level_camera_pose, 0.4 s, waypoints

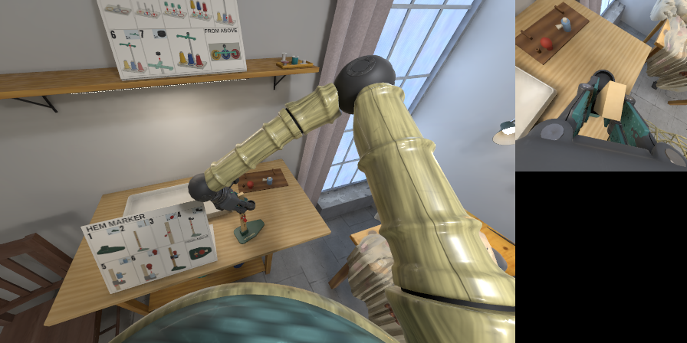R -60 580 431, 46 82 33, 56 2 -83, 20. Camera 819, 0 67 74, 100 0 0
R485645358546582533556502417020

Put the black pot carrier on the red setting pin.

R485654357546582533556502417000
